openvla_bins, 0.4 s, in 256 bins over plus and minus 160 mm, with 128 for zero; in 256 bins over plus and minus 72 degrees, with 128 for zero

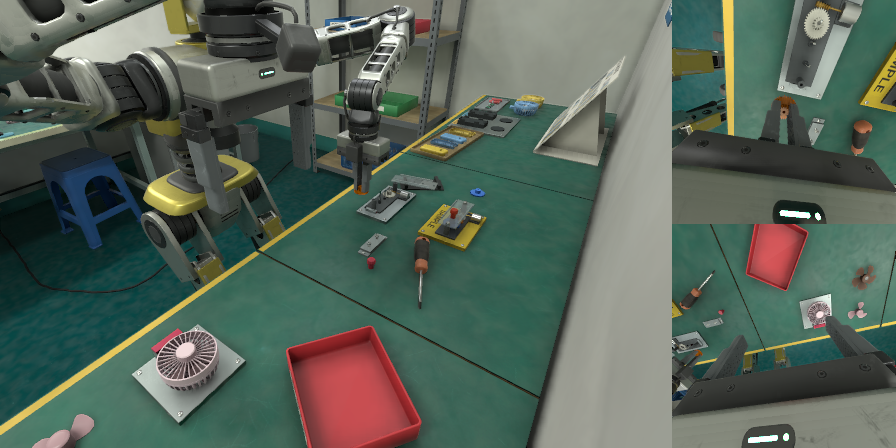R -77 -51 380, 1 83 56, -61 45 -65, 110. L 61 -92 845, 1 83 56, 80 33 -50, 11. Base. Camera 485, -1 -83 -56

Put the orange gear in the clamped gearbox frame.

128 128 128 128 128 128 255 172 112 160 128 128 128 0 128 128 128
